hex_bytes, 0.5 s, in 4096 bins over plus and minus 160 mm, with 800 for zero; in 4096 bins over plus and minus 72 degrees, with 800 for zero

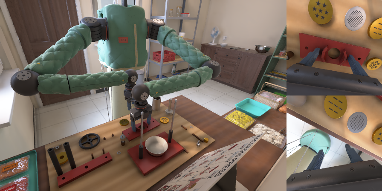R -65 532 816, 1 100 0, -25 0 -97, 68. L 6 535 619, 5 100 1, 81 -4 58, 90. Base. Camera 571, 1 49 87, 100 -3 0

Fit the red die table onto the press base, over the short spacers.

8008008008008008006217F88037AC7FC80480075F800800800
